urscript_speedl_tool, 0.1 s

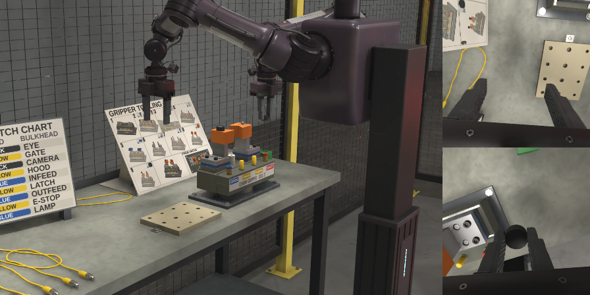R 159 442 2129, 0 100 0, 80 0 60, 25. L -191 397 1847, 0 100 0, 79 0 -61, 70. Base. Camera 657, 0 25 97, 100 -1 0

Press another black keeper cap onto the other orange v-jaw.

speedl(in_tool([-0.051, -0.236, -0.070, -0.03, 0.03, -0.59]), a=5) # right
rq_move(255) # right
speedl(in_tool([0.000, 0.000, 0.000, 0.00, 0.00, 0.00]), a=5) # left
rq_move(92) # left
set_base([0.000, 0.000, 0.00])
